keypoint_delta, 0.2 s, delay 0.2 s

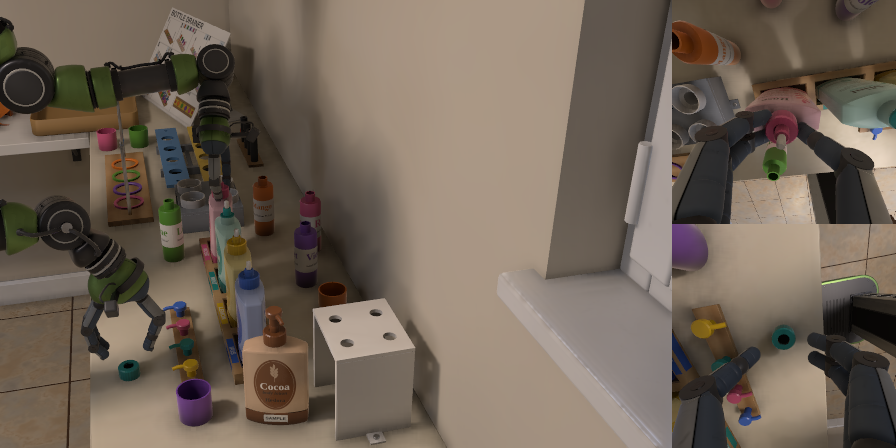R -334 750 1050, -2 100 -1, -98 -2 -19, 52, tips 0 -35 145, 12 34 146, -12 34 147. L -229 653 1436, 0 100 2, 1 2 -100, 23, tips 0 20 144, 12 -21 147, -12 -20 146. Base. Camera 812, 0 45 89, 100 0 0

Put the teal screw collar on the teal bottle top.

R500500500504500501495500499t500500500i500500500m500500500 L499502500498499514501500484t500471485i500527488m500525489 B500500500
